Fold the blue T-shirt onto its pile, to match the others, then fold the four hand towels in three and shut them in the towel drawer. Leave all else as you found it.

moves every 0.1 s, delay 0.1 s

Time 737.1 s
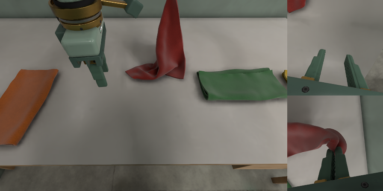C555 R524533379500585552500448585004e569510299 L471558305500600500511500401037e402520295 E500554

R488499500 B499489500
R490499499 B500491500
R491499499 B500492499
R493499500 B500494499
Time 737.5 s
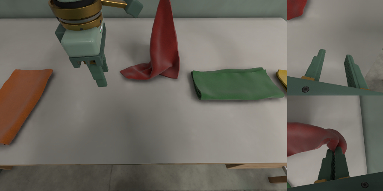C555 R519533380500585553499447585004e565510300 L471558305500600500511500401037e402520295 E500554

B500496500
R497499499
R498500499500500500500
hold
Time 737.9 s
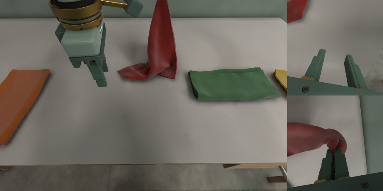C555 R517533380500585553499447585004e563510300 L471558305500600500511500401037e402520295 E500554

hold
hold
hold
L505501503500497500503
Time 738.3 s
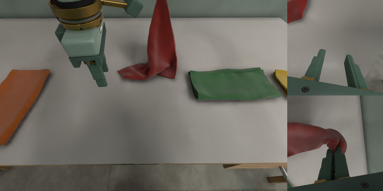C555 R517533380500585552499448585004e563510300 L471558305500600500511500401037e402520295 E500554

L512503508500493500500
L520506513500489500500
L525507516500486500500
L527507518500485500500
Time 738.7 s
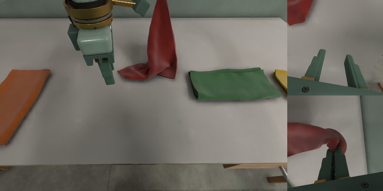C555 R517533380500585552499448585004e563510300 L476559309500600500520500402037e406520297 E500554

L527507519501485499500
L527508519501485499500
L527508518500485499500e528505507
L527508518500485500500e529506506
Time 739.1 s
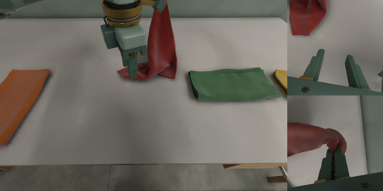C555 R517533380500585552499448585004e563510300 L488563317500600500541500409040e418520301 E500554

L527508518501485500500
L526508517501485499500
L526508516501484499500
L525509515501484499500
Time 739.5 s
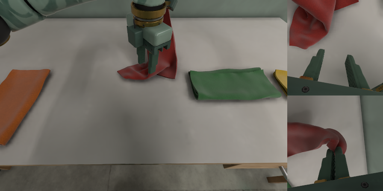C555 R517533380500585552499448585004e563510300 L499567325499600499561500420040e431522303 E500554

L524510514501485499500
L523511512501485499500
L522512511501485500500
L521514510500485500500
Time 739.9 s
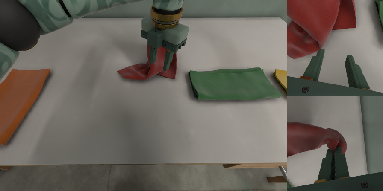C555 R517533380500585552499448585004e563510300 L509571331500600500577500437040e443523303 E500554

L520515510501485499500
L519515509501484499500
L518514508501485500500
L515512507500488500500
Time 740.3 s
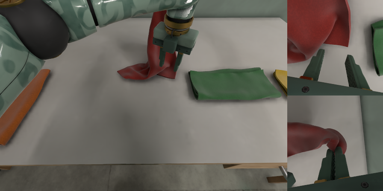C555 R517533380500585552499448585004e563510300 L518578335500600500590500456040e454526301 E500554

L511509505501491499500
L506504502
hold
L500499499500500500500
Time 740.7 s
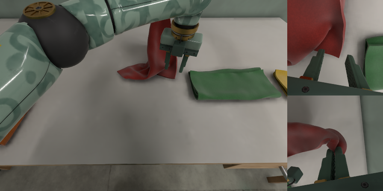C555 R517533380500585552499448585004e563510300 L523582338500600500595500468040e461529299 E500554

hold
hold
hold
L500502500
L500506501
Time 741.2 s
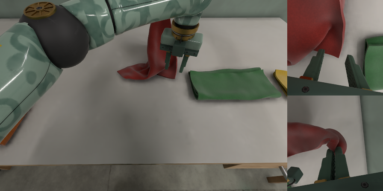C555 R517533380500585552499448585004e563510300 L523582338500600500595500468040e461529299 E500554

L500510502
L499512502
L499512502
L498512502
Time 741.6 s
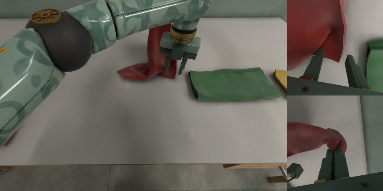C555 R517533380500585552499448585004e563510300 L523586339500600500595500468040e462531299 E500554

L499510502
L499507502
hold
hold
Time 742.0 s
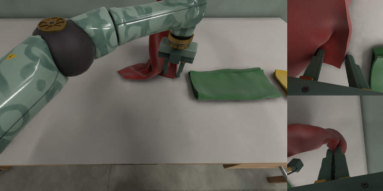C555 R517533380500585552499448585004e563510300 L522590340500600500595500468040e462534300 E500554

L500502500
hold
hold
L500502500500500500493
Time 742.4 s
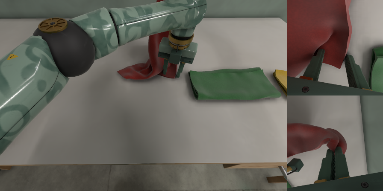C555 R517533380500585552499448585004e563510300 L522590340500600500595500468040e462534300 E500554

hold
hold
L500501499500500499493
hold
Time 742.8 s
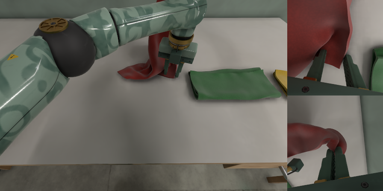C555 R517533380500585552499448585004e563510300 L522590340500600501595501469027e462534300 E500554

L500502499499500499493
hold
L501501499500500500493
hold
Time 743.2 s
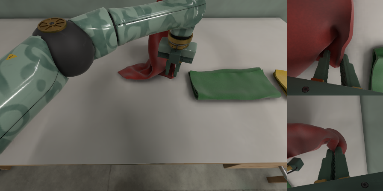C555 R517533380500585552499448585004e563510300 L522590340500600500595500469014e462534300 E500554

L501502499500500500495
hold
L501502499500500499497
hold
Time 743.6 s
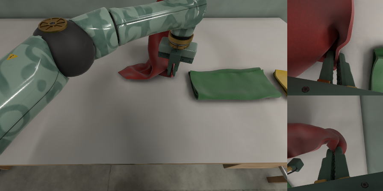C555 R517533380500585552499448585004e563510300 L522590340500600500595501469004e462534300 E500554

L500502499499500500497
hold
L501502499
hold
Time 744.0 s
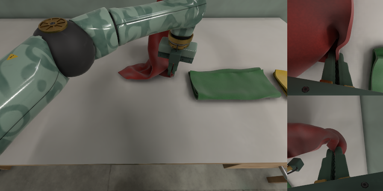C555 R517533380500585552499448585004e563510300 L522590340500600500595500469003e462534300 E500554

hold
R501498499 L496496496500503500500
R502496499 L490488493500506500500
R502493498 L484479490500508499500
R502492497 L480472487500510500500
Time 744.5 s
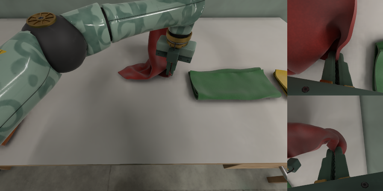C555 R517532379500585552499448585004e563509300 L519587338500600500593500463003e458532301 E500554

R503492497 L477470487500512500500
R503492497 L475470488500513501500
R502491496 L473472491501512501500
R501491496500500500500 L471474494502512501500
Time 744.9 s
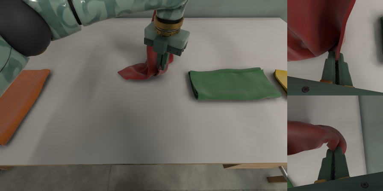C555 R519529378500585552499448585004e564508299 L509575333500600502585501448003e445525303 E500554

R501491495 L469475496503512502500
R501491495 L467476498503512502500
R501491495500500500500 L467476500503512502500
R501491495499500500500 L466476502504512501500
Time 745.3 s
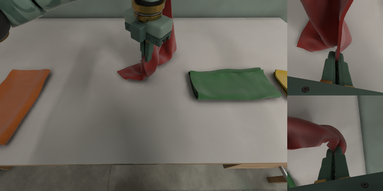C555 R519525377500585552499448585004e564505298 L496565332499600506575505434003e431520303 E500554

R501491495 L466477503504512501500
R501491494 L466477504503512502500
R502492494500500500500 L467477505503512502500
R502492494 L468476506504512502500
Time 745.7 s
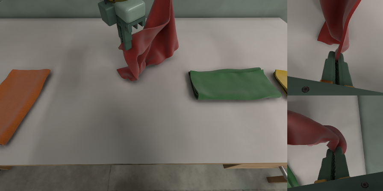C555 R519522375500586551499449586004e564503297 L482555334500599512562510422003e418516300 E500554

R501492494 L469476507505512502500
R501492494 L470476508505511503500e482497493
R501493494499500500500 L470476509505511503500
R500493494 L471476511505511503500
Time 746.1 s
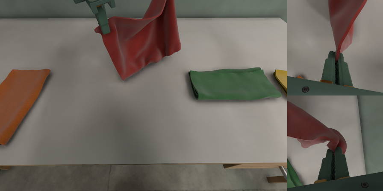C555 R520519372499586551499449586004e565501296 L468545338500598519548517414003e408514296 E500554

R499493494 L470476513506510504500
R500493493 L471475514506510504500
R500494493 L472475515506511503500
R500494493 L472476515506511503500
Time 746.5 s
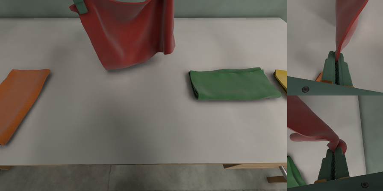C555 R520516370500587550499450587004e566499295 L456535344499596527532526409003e402512293 E500554

R500494493 L472476516506510503500
R500494493 L473476516506509504500
R500494493 L475476518507509504500
R500494493 L475476519509508504500e497498498
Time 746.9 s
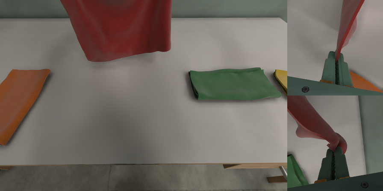C555 R520514367499587550499450587004e567498294 L444524351499594535517535408003e399512291 E500554

R499494492 L475476521509508504500e499499499
R499495492 L477476520509508504500e502503502
R499496494 L482480517508506503500
R500497496 L486486512506504503500
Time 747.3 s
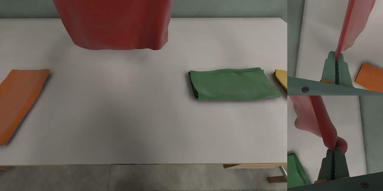C555 R519512364499587550499450587003e568496293 L434514360500589546504546411003e399512291 E500554

L491492506
L495496502502500501500
hold
hold
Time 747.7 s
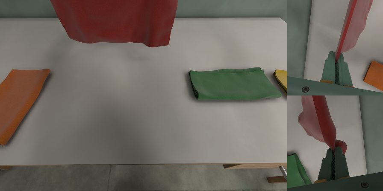C555 R519511363499587550499450587003e568496293 L432512363500587549500549413003e400512292 E500554

hold
hold
hold
hold
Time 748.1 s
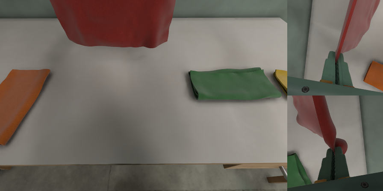C555 R519512363499587550499450587003e568496293 L432512363500587550500549413003e400512292 E500554

hold
hold
hold
hold
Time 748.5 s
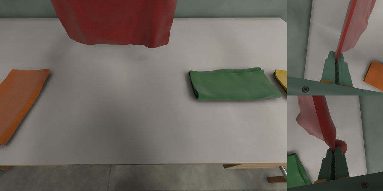C555 R519512363499587550499450587003e568496293 L432512363500587549500549413003e400512292 E500554

hold
hold
hold
hold
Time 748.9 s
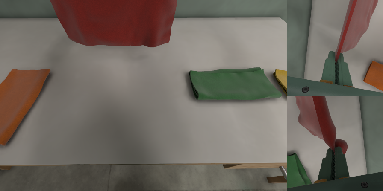C555 R519512363499587550499450587003e568496293 L432512363500587549500549413003e400512292 E500554

hold
hold
hold
hold
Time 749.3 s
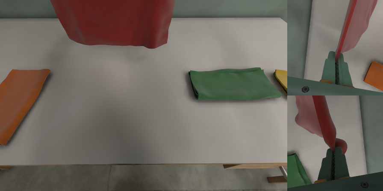C555 R519512363499587550499450587003e568496293 L432512363500587549500549413003e400512292 E500554

hold
hold
hold
hold
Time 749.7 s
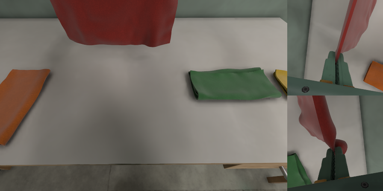C555 R519512363499587550499450587003e568496293 L432512363500587549500549413003e400512292 E500554

hold
hold
hold
hold
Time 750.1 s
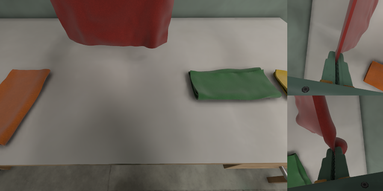C555 R519512363499587550499450587003e568496293 L432512363500587549500549413003e400512292 E500554

hold
hold
hold
hold
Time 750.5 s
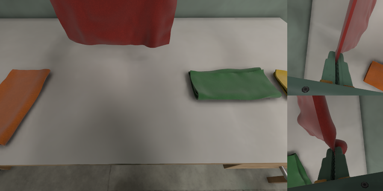C555 R519512363499587550499450587003e568496293 L432512363500587549500549413003e400512292 E500554

hold
hold
hold
hold
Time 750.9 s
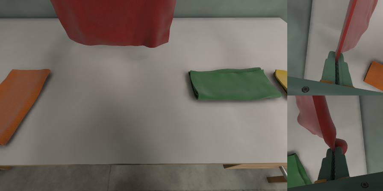C555 R519512363499587550499450587003e568496293 L432512363500587549500549413003e400512292 E500554

hold
hold
hold
hold
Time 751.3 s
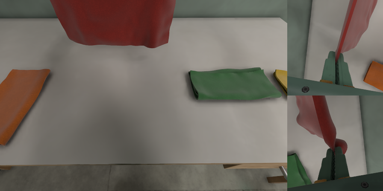C555 R519512363499587550499450587003e568496293 L432512363500587549500549413003e400512292 E500554

hold
hold
R503506496498501499500 L499506495498499500500
R502514492496501499500 L500514490496499500500
R501522486494501499500 L500522485494499500500
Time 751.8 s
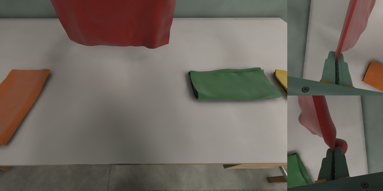C555 R519513362499588548499452588003e568496293 L432513362500588548501548412003e399513292 E500554

R500527482492500499500 L500527481492500500500
R500528478492500500500 L501529478493500500500
R501528476494501500500 L501528476494499500500
R502526475495501500500 L500527474494499500500
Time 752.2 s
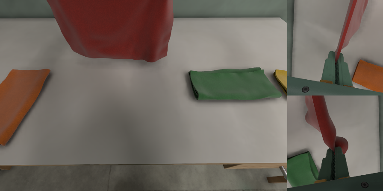C555 R518525354499592540499460592003e573500294 L433525354500592540501540408003e393516289 E500554

R502526473494500500500 L500526473494500500500
R502525472494500499500 L500525472494500500500
R502525472494500499500 L499525471494500500500
R502524472494500500500 L499525471494500500500
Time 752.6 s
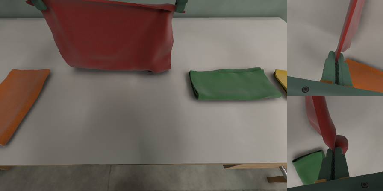C555 R518536343500594533499467594003e579505295 L433536343500594534501534406003e385520284 E500554

R502524472494500500500 L500525472494500500500
R502524472494501500500 L500525471494499500500
R502524472495501499500 L500524471494499500500
R501523471495500499500 L499524471494500500500e489510490
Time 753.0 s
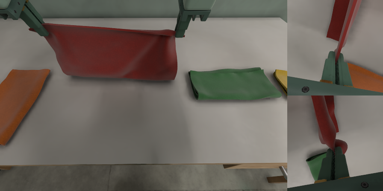C555 R518546332499596526499474596003e584511295 L433546331500596527501527404003e379523279 E500554

R501523471494500500500 L499524470494500500500e490511490
R502523471494500500500 L500524470494499500500
R502523471494500500500 L500523470494499500500
R501523471494500499500 L500524470493500500500
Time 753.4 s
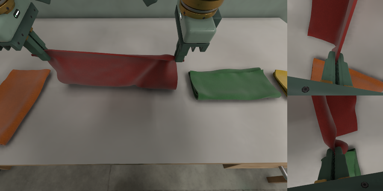C555 R519558319499598519499481598003e588519296 L433557318500598519501519402003e373528274 E500554

R501523471494500499500 L500524470493500500500
R501523471494500500500 L499524470493500500500
R502523470493500500500 L500523469493499500500
R502523470493500499500 L500523470493499500500
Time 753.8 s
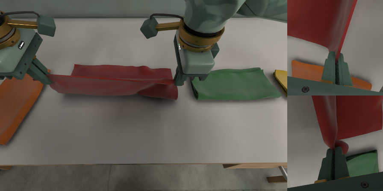C555 R519566308499599512499488599003e589524297 L433566307500599512500512401003e371531270 E500554

R501523471493500499500 L500524470493500500500
R501523471493501500500 L499524469493500500500
R501523471493501500500 L500524470493499500500
R502523472494500500500 L500524471493499501500
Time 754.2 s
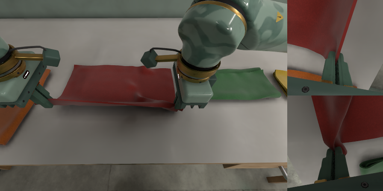C555 R519576296500600503500497600003e590532297 L433576295501600503501503400003e368535266 E500554

R502523473495500499500 L500524472494500501500
R501520478496500499500 L499520477496500500500
R501515484497500500500 L499515483497500500500
R501508491498500500500 L500508490
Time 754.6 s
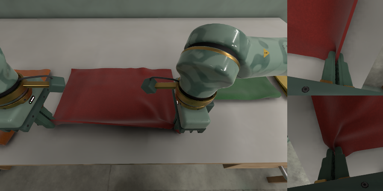C555 R519585286500600497499503600003e590540297 L433585286500600497500497400003e366538262 E500554

hold
L499500497499499500500
hold
R501500499 L499501498
